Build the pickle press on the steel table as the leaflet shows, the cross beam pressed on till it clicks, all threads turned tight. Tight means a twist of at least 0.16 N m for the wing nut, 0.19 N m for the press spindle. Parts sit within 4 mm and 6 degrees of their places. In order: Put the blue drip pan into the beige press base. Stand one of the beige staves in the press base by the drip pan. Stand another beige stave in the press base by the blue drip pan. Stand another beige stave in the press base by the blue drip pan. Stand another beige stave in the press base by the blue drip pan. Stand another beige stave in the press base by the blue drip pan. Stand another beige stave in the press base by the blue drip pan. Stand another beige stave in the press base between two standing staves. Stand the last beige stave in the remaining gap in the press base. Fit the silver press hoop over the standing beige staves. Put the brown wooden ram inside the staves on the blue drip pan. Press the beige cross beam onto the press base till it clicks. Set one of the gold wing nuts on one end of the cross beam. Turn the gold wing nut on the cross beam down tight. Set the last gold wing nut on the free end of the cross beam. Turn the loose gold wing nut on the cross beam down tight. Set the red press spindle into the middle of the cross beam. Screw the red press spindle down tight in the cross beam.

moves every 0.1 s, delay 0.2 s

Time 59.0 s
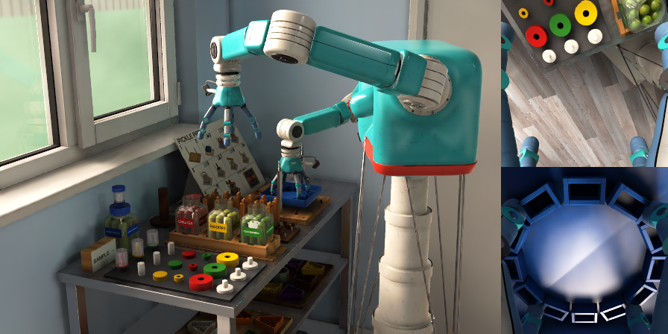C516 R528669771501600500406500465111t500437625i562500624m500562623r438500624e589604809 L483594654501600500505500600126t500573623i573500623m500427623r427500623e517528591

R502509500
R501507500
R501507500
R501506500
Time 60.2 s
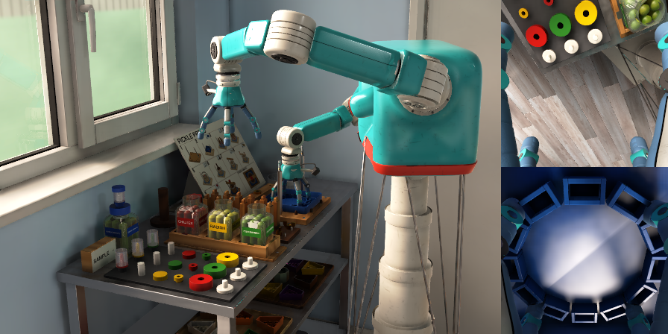C516 R528676771501600499406500465115t500435624i564500624m500564624r436500624e590606807 L483594654501600500505500600126t500573623i573500623m500427623r427500623e517528591

R500499500t500493496r486500493
Rt500499500i503500499m500503499r497500499
Rt500502502i498500501m500498501r502500501
hold
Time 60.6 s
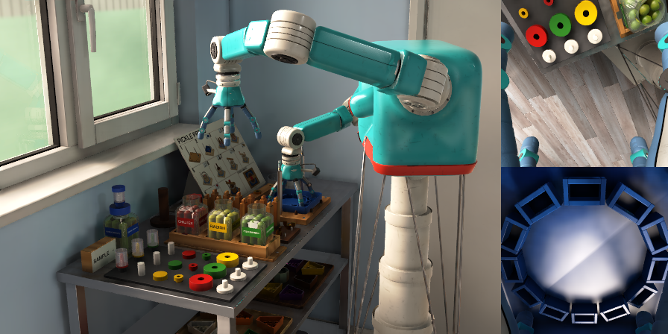C516 R528676771501600499406500465126t500418617i583500618m500583618r417500618e590607807 L483594654501600500505500600126t500573623i573500623m500427623r427500623e517528591

Rr503500501
Ri499500500
R500497500m500499500
R500488500
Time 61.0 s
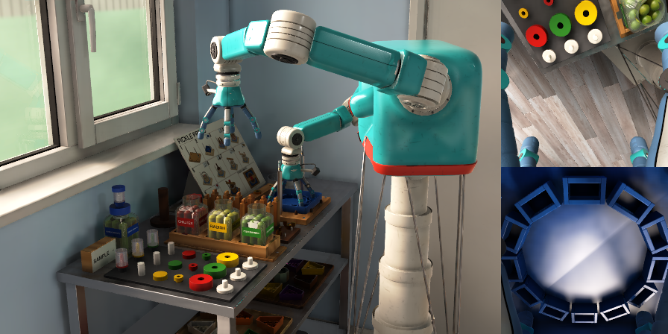C516 R528676771501600499406500465126t500420619i580500619m500580619r420500619e590607807 L483594654501600500505500600126t500573623i573500623m500427623r427500623e517528591

R500476500t500505503i495500503m500495503r504500503
R498463497500497500500t500513504i488500504m500489504r512500504
R494455493500491500500m500489504r513500504
R487453486500482500500t500508501i491500502m500490502r511500502
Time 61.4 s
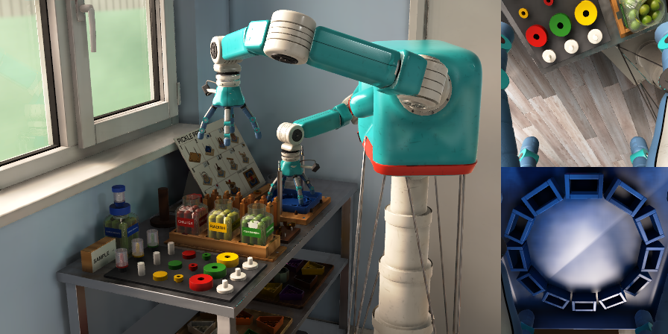C516 R528669771501600499407500464126t500423621i577500620m500577620r422500621e589603809 L483594654501600500505500600126t500573623i573500623m500427623r427500623e517528591

R481458479500474500500i487500501m500487501r512500500
R479468474500469500500i487500500m500488500r511500500
R480479471500466499500t500505500i489500500m500489500r511500500
R481486471500466499500t500509500i489500500m500489500r511500500
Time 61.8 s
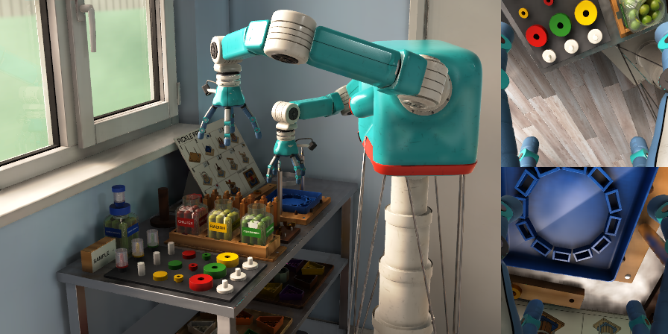C516 R522650764500600500422500437114t500434623i562500624m500562624r439500624e576597809 L483594654501600500505500600126t500573623i573500623m500427623r427500623e517528591

R483491471500467500500t500510500i488500500m500489500r511500500
R485495470500466500500t500509500i488500500m500489500r511500500
R487497469499466500500t500509500i488500500m500489500r511500500
R489498469499466500500t500509500i488500500m500488500r512500500
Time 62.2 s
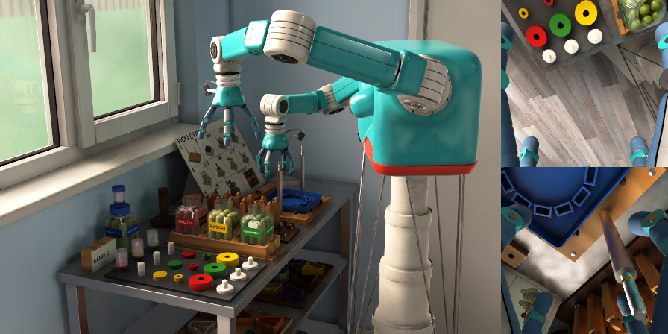C516 R514645751501600501464501407091t500444624i548500623m500549623r452500623e562597802 L483594654501600500505500600126t500573623i573500623m500427623r427500623e517528591

R491500469500466500500t500509500i488500500m500488500r512500500
R493501468500466500500t500509500i488500500m500488500r512500500
R495501467499466500500t500510500i487500500m500487500r513500500
R496501467499466501500t500512500i494500500m500489500r506500500
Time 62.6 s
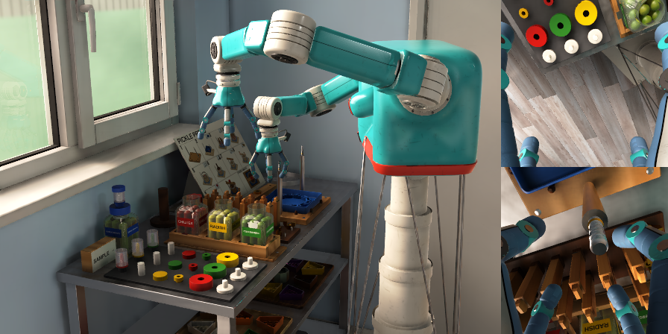C516 R509645738501600501515501401066t500455624i534500623m500535624r466500624e551597794 L483594654501600500505500600126t500573623i573500623m500427623r427500623e517528591

R498501467500466501500t500513500i494500500m500494500r506500500
R500501466500466500500t500513499m500496499r504500499
R502502465499467500500t500504499i492500498m500493498r508500498
R503503469499471500500t500511495i481500491m500481491r520500491
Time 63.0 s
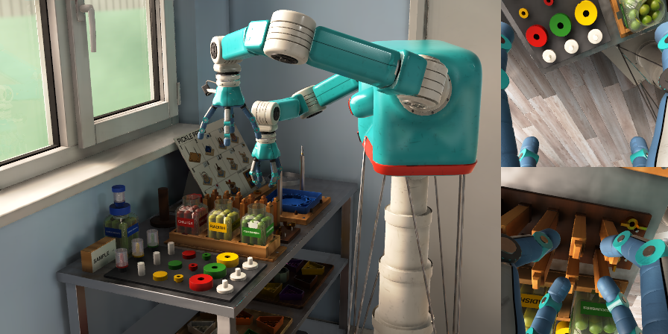C516 R507646723500600501562501422040t500470624i525500624m500524624r475500624e542596785 L483594654501600500505500600126t500573623i573500623m500427623r427500623e517528591

R504504474500475500500t500502499i497500499m500498499r502500499
R504504482500483500500t500510497i490500495m500490495r510500495
R503504489500490500500t500498502i510500504m500510504r490500504
R502502495500495500500t500500501i501500501m500500501r500500501
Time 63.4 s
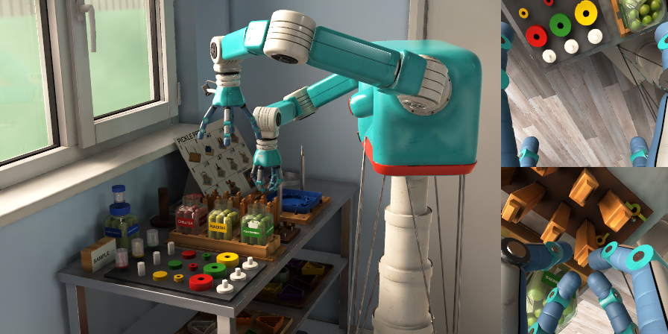C516 R508649710500600500589500454022t500478621i514500620m500514619r486500620e536596776 L483594654501600500505500600126t500573623i573500623m500427623r427500623e517528591

Rt500497503i509500504m500509504r491500504
Ri506500502
Rt500499501
R501500501
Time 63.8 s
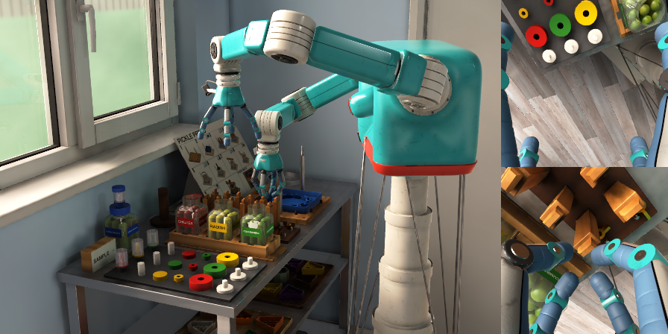C516 R508650708500600500592500460026t500478623i518500622m500518622r482500622e536596775 L483594654501600500505500600126t500573623i573500623m500427623r427500623e517528591

R501506501
R501512501499501500500
R501517500
R501518501
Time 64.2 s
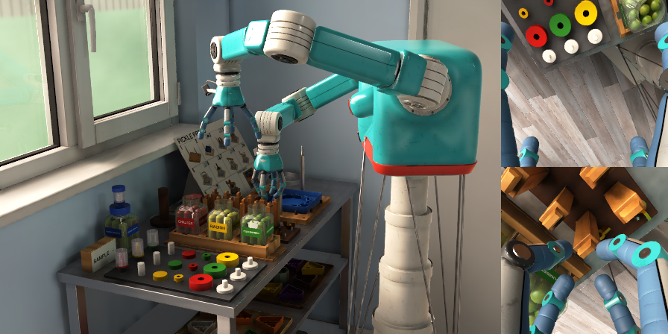C516 R508652708500600500591500459030t500478623i522500623m500522623r478500623e537598775 L483594654501600500505500600126t500573623i573500623m500427623r427500623e517528591

R501514501500500501500e506510499
R501510500t500505500i496500500m500496500r504500500
R502504500m500495500r505500500
R501500501t500506500i495500500m500495500r505500500
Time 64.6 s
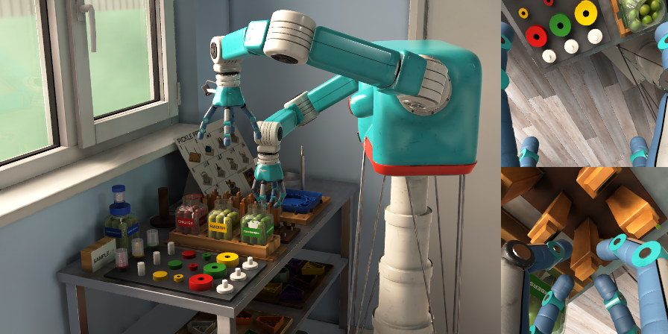C516 R509659709500600499591500459030t500478623i522500623m500522623r478500623e539601775 L483594654501600500505500600126t500573623i573500623m500427623r427500623e517528591

R501499501t500504500i495500500m500496500r505500500
Rt500504498i494500498m500494498r506500498
Rt500510494i485500492m500485492r516500491
Rt500500501i497500499m500499500r502500499
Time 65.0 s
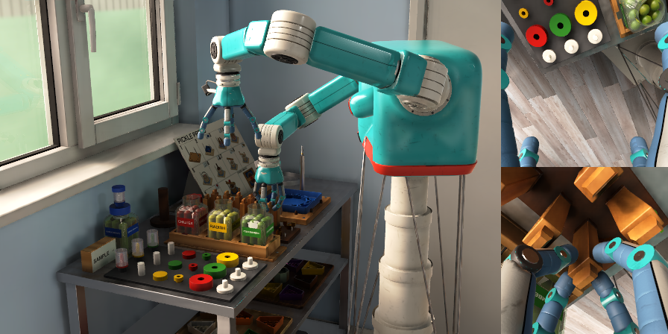C516 R509660709499600499591500459018t500485623i518500624m500516623r483500624e539602775 L483594654501600500505500600126t500573623i573500623m500427623r427500623e517528591

R501497500t500501500i494500498m500498499r506500498
R501492500t500507497i486500493m500489495r515500493
R500486500t500514492i477500487m500481489r523500487
R500482500t500511494i480500489m500484491r520500489
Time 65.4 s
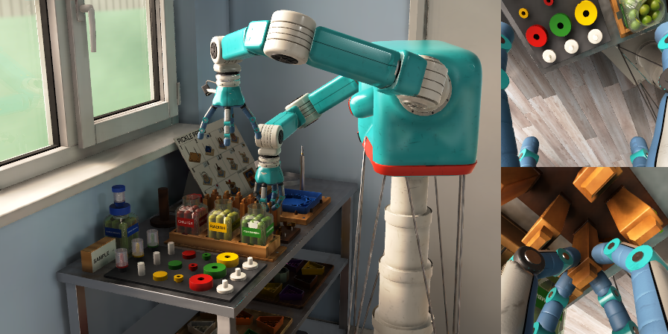C516 R509659709499600499591500459013t500487623i517500623m500513622r483500623e539601775 L483594654501600500505500600126t500573623i573500623m500427623r427500623e517528591

R501478500t500508495i483500491m500487493r517500491
R501470500t500507496i485500493m500489494r515500492
R502461501t500506497i486500494m500490495r514500493
R508454505500499500500i487500494
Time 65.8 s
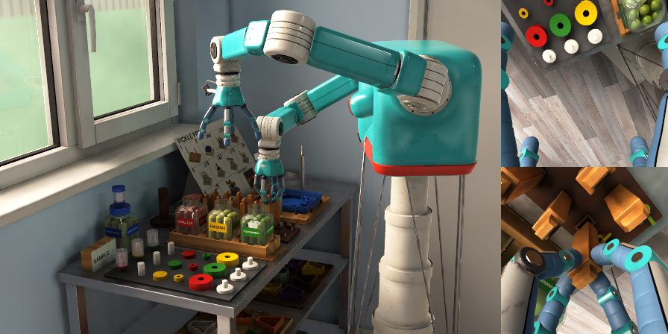C516 R509651709499600500591501459011t500488622i516500623m500512622r484500623e537597776 L483594654501600500505500600126t500573623i573500623m500427623r427500623e517528591

R516453512500496500500e496474518
R527467523500493500500t500506497m500491496r513500494e505473530
R536485533500491499500i487500494m500492496e518483538
R539501540500489499500t500505497i488500494r512500494e530493542
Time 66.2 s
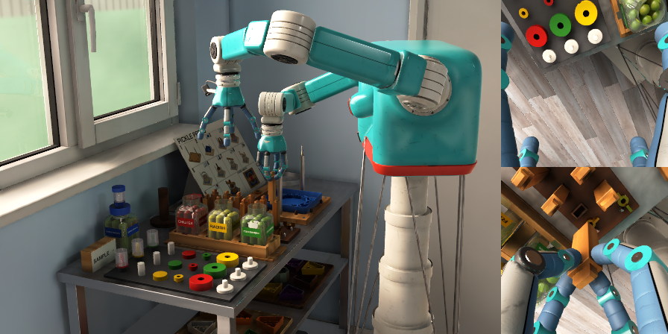C516 R513633713498600499593501463011t500488622i517500623m500512622r484500623e536587784 L483594654501600500505500600126t500573623i573500623m500427623r427500623e517528591

R536511542500488499500e536494542
R533515545500488499500i489500495r511500495e542491542
R529516546500489500500i488500494r513500494e548491540
R525516549501489500500t500506497i486500493m500490495r514500493e551486537
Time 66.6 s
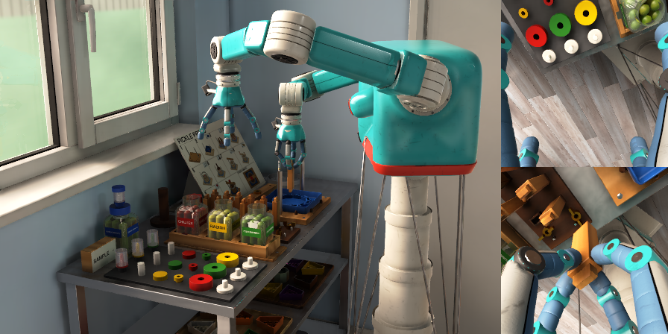C516 R529635730500600499598500478012t500487622i517500623m500513622r484500623e552583803 L483594654501600500505500600126t500573623i573500623m500427623r427500623e517528591

R521516550501488499500t500507497i485500493r515500493e550477533
R517516552500488499500
R513516552500489500500
R509515546501491500500t500506497i487500494r514500493
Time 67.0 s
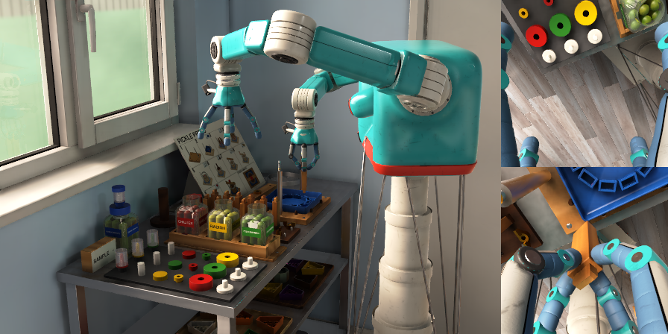C516 R540642752500600500600500496011t500488622i517500623m500513622r484500623e574573817 L483594654501600500505500600126t500573623i573500623m500427623r427500623e517528591

R506514537501492500500t500505497i488500494m500492496r512500494
R503512525500494500500t500504498i489500495m500493497r511500495
R502509514i490500495m500494497r510500495
R501505506t500504498
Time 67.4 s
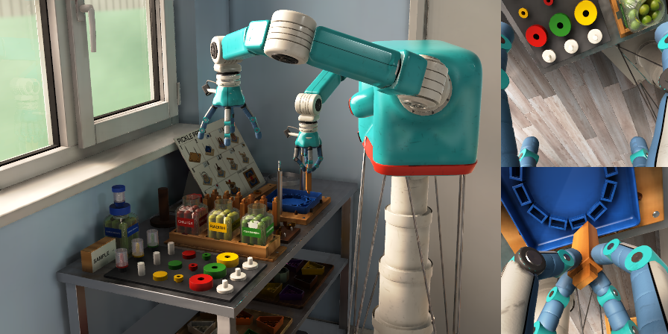C516 R543649770500600500600500509011t500488622i517500623m500513622r484500623e585564821 L483594654501600500505500600126t500573623i573500623m500427623r427500623e517528591

hold
Rr511500495
Ri489500495m500492496r512500494
Rt500505497i488500494
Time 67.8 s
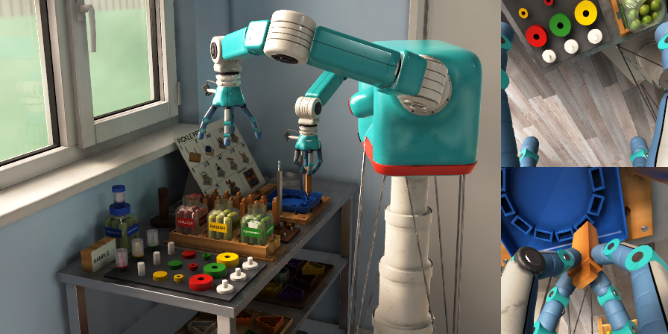C516 R543652773500600500600500510012t500487622i517500623m500513622r484500623e585564821 L483594654501600500505500600126t500573623i573500623m500427623r427500623e517528591

hold
Rr513500494
Rt500507497i486500494m500490495r515500493
R500498500t500508496i484500492m500488493r516500491
Rr517500491
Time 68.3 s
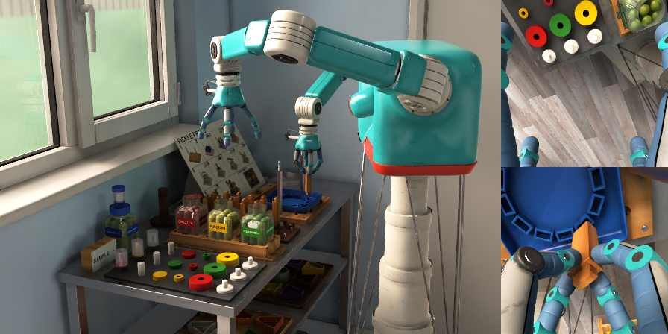C516 R543651773500600500600500510012t500488622i517500623m500513622r484500623e585564821 L483594654501600500505500600126t500573623i573500623m500427623r427500623e517528591

R500499500t500507496m500489494r515500492
Ri485500493r515500493
R501501499500499501500i486500493m500490495r514500493
R502503499499498502500
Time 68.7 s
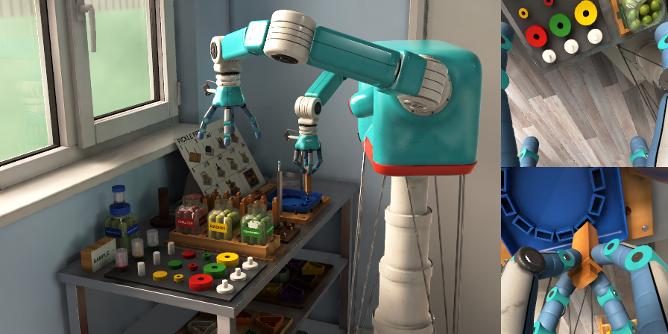C516 R543651773500600500600500510011t500488622i517500623m500512622r484500623e585564821 L483594654501600500505500600126t500573623i573500623m500427623r427500623e517528591

R503505499
R502505500
R500507500i485500492m500489494r515500492
R500510500
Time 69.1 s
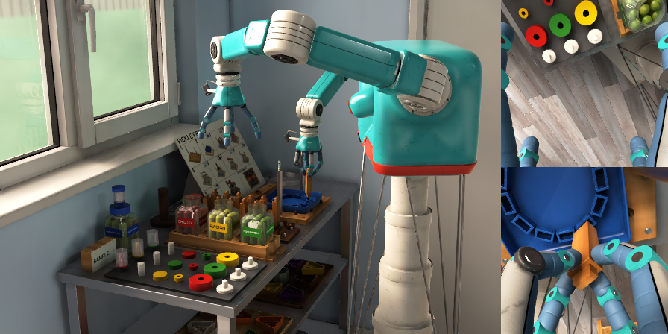C516 R543653772499600499599501512011t500488622i517500623m500513622r484500623e586566821 L483594654501600500505500600126t500573623i573500623m500427623r427500623e517528591

R501509500
R501504500
hold
Ri484500492m500488494r516500492
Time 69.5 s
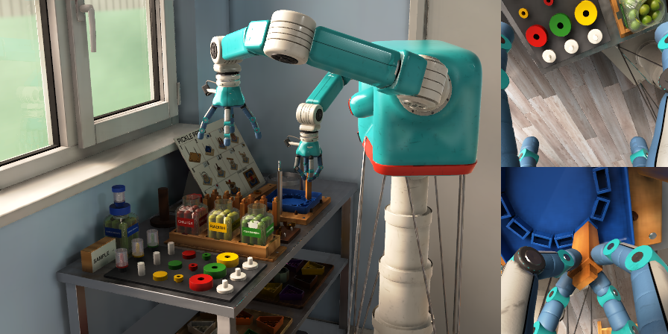C516 R543657772499600499599501512011t500488622i516500623m500512622r484500623e585568821 L483594654501600500505500600126t500573623i573500623m500427623r427500623e517528591

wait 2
Rt500506497i488500494m500491495r513500494
Rt500502499i496500498m500497498r504500498
Rt500499500i501500500m500501500r499500500
Rt500498500i502500500m500502500r498500500
Rt500497500i503500500m500503500r497500500
Rt500496500i504500500m500504500r496500500
Rt500494501i504500500m500506501r496500500
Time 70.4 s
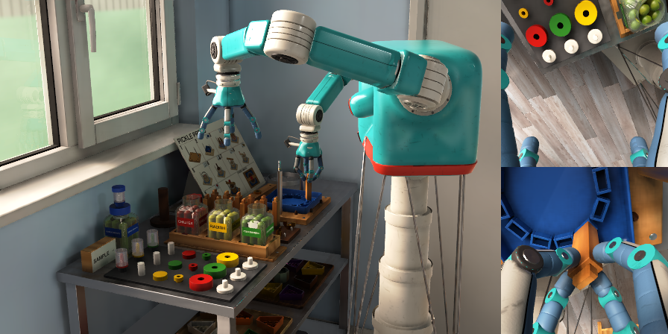C516 R543657772499600499599501512016t500485622i519500623m500515622r482500623e585568821 L483594654501600500505500600126t500573623i573500623m500427623r427500623e517528591

Rt500495501i502500500
Rt500496501m500504501
hold
R501498500
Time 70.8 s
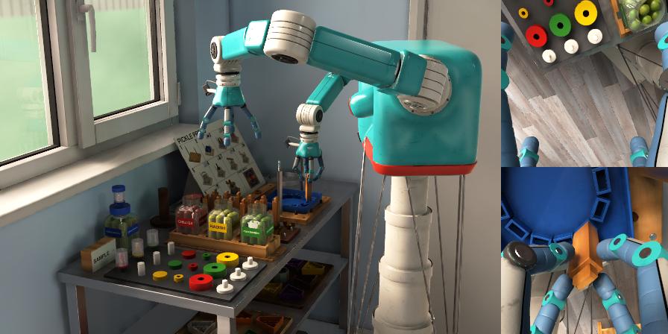C516 R543658772499600499599501512028t500479623i522500623m500521623r478500623e585568821 L483594654501600500505500600126t500573623i573500623m500427623r427500623e517528591

R501493500m500501500
R500486500
R500481500
R500476498
R498468489500502500500
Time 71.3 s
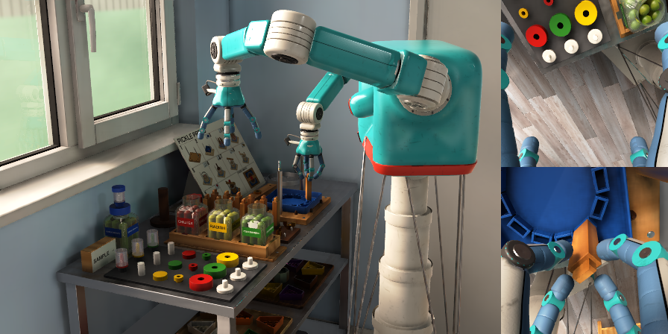C516 R543654772499600499599502512030t500478623i522500623m500522623r478500623e586565821 L483594654501600500505500600126t500573623i573500623m500427623r427500623e517528591

R495464478500505500500
R490471464500508500500
R485482453500510500500
R480491448500511500500
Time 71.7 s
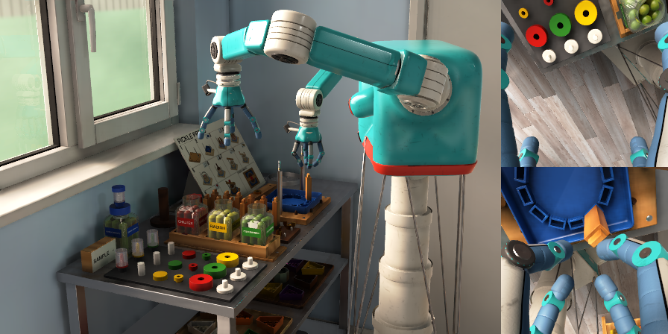C516 R541641766498600499600502507030t500478623i522500623m500522623r478500623e581563821 L483594654501600500505500600126t500573623i573500623m500427623r427500623e517528591

R476498448500511500500
R472503450500512500500
R469505453500512500500
R467506456500511500500
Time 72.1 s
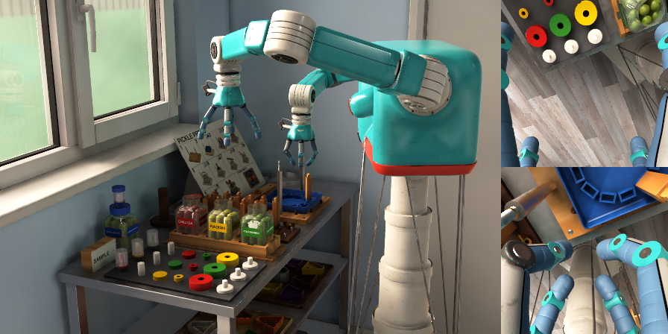C516 R532638744499600500600501490030t500478623i522500623m500522623r478500623e559581808 L483594654501600500505500600126t500573623i573500623m500427623r427500623e517528591

R464507458500511499500
R460509462500511500500
R459510466500511500500
R463512472500510500500
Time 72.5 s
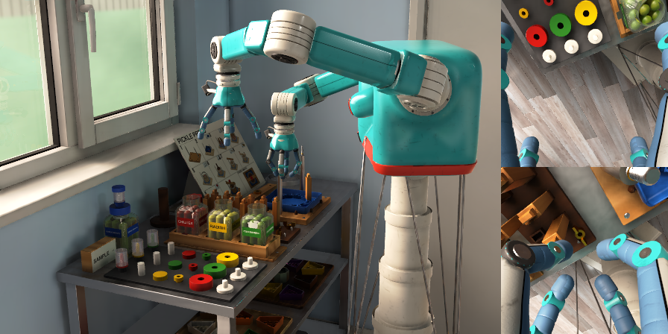C516 R516641725500600500596500473030t500478623i522500623m500522623r478500623e542590790 L483594654501600500505500600126t500573623i573500623m500427623r427500623e517528591

R469513479500508501500
R480512487
R490510494500502501500
R496505498
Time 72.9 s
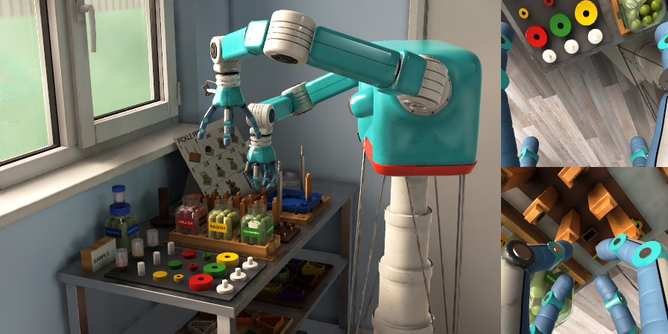C516 R501647714500600500592500460030t500478623i522500623m500522623r478500623e535593777 L483594654501600500505500600126t500573623i573500623m500427623r427500623e517528591

hold
hold
hold
hold
hold
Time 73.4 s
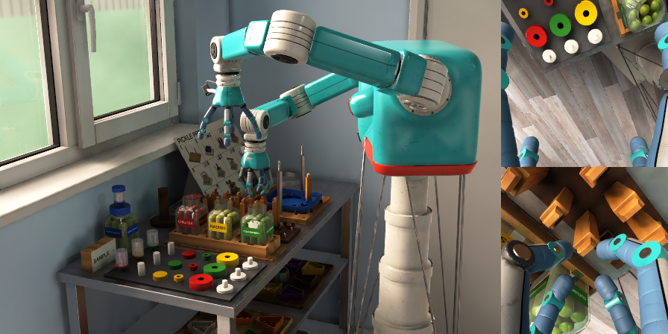C516 R499649713500600500591500459030t500478623i522500623m500522623r478500623e535594776 L483594654501600500505500600126t500573623i573500623m500427623r427500623e517528591

R502499501
hold
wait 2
R500505500
R500513500
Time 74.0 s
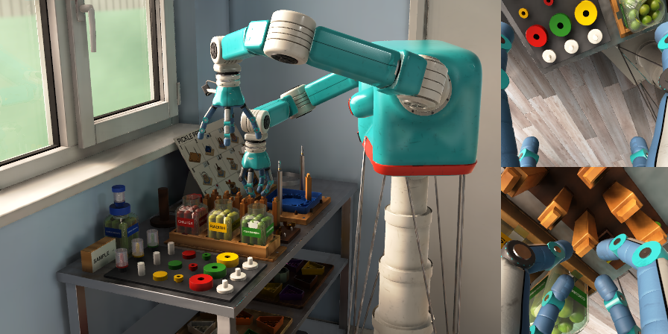C516 R499650713500600500591500459030t500478623i522500623m500522623r478500623e535594776 L483594654501600500505500600126t500573623i573500623m500427623r427500623e517528591

R501517500499500500500
R501517500
R501514500
R501510500t500504500i496500500m500497500r504500500
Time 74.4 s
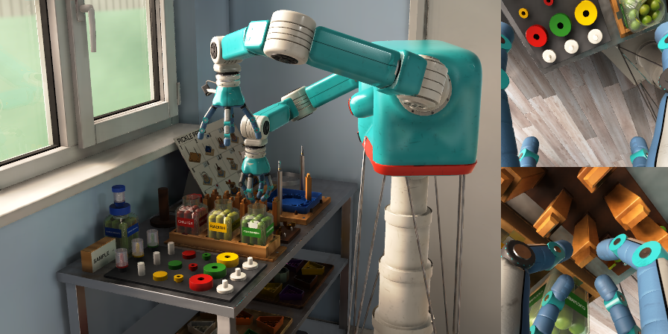C516 R499656713500600500591500459030t500478623i522500623m500522623r478500623e536597775 L483594654501600500505500600126t500573623i573500623m500427623r427500623e517528591

R501505500t500505500m500496500r505500500
Rt500505500i496500500m500496500r505500500
R501498501t500504500i495500500m500496500r505500500
Rt500503499i495500499m500496499r505500498
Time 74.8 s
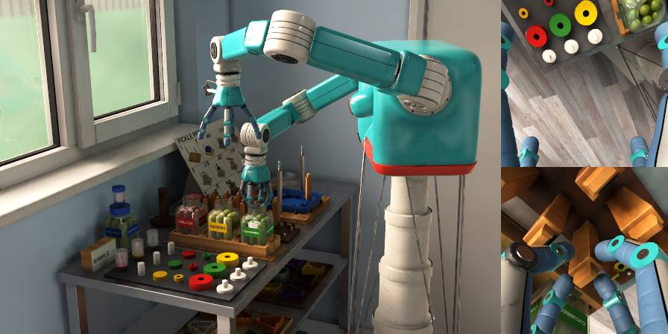C516 R499660713500600499591500459023t500482623i519500623m500519623r481500623e537598775 L483594654501600500505500600126t500573623i573500623m500427623r427500623e517528591

Rt500511494i484500491m500484492r517500491
Rt500517489i474500483m500475484r527500482
Rt500513492i478500486m500482489r523500486
R501492500t500513492i476500485m500482488r525500484
